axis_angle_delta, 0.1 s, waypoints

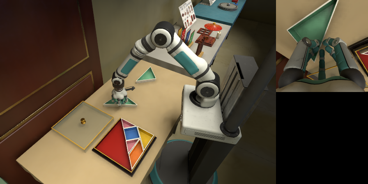R 578 -80 845, 3 -13 -99, 41 90 -11, 21, tips 0 -18 147, 17 -6 146, 11 15 147, -11 15 147, -18 -5 147. Base. Camera 285 783 1805, 14 -71 -69, -98 -21 2

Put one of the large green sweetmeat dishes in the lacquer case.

position: 0.0 0.0 -0.7; gripper: 2.8; thumb: 0.0 -0.4 0.0; index: 0.4 -0.1 0.1; middle: 0.2 0.3 -0.1; ring: -0.2 0.3 0.0; little: -0.3 -0.1 0.0
base: 0.0 0.0 0.0
